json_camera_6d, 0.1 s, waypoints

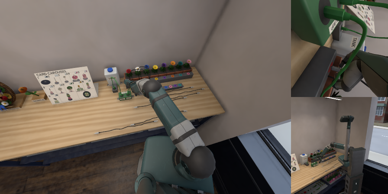R -149 -168 1069, 19 -44 88, -97 -24 9, 12, tips 18 28 107, 18 66 107, 6 44 74. Base. Head 10 57. Camera 893, 0 -54 -84
{"arm": {"position": [-0.149, -0.168, 1.069], "rotation": [-0.170, 0.866, 0.471, -0.968, -0.237, 0.086], "gripper": 0.012, "thumb": [0.018, 0.028, 0.107], "index": [0.018, 0.066, 0.107], "middle": [0.006, 0.044, 0.074]}, "base": [0.000, 0.000, 0.000], "head": [0.172, 0.998]}

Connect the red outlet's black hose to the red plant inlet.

{"arm": {"position": [-0.150, -0.172, 1.063], "rotation": [-0.174, 0.864, 0.472, -0.967, -0.242, 0.085], "gripper": 0.005, "thumb": [0.018, 0.032, 0.107], "index": [0.018, 0.061, 0.108], "middle": [0.006, 0.044, 0.073]}, "base": [0.000, 0.000, 0.000], "head": [0.172, 0.998]}
